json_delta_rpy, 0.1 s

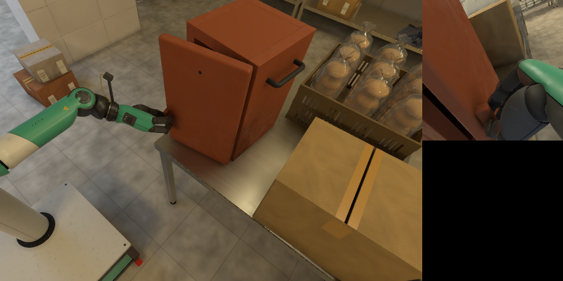R 180 581 163, 8 81 -58, 99 -10 -1, 9, tips 20 43 152, 31 71 154, 5 74 154. Camera 631 211 820, -32 49 -81, 78 62 7

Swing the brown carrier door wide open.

{"arm": {"position": {"x": 5.5, "y": -14.5, "z": 0.4}, "rotation": {"roll": 0.0, "pitch": -0.2, "yaw": 1.2}, "grip": 0.00, "thumb": {"thumb_x": -2.5, "thumb_y": -12.4, "thumb_z": 4.5}, "index": {"index_x": 0.4, "index_y": 7.4, "index_z": 2.7}, "middle": {"middle_x": -0.5, "middle_y": 5.2, "middle_z": 1.7}}}
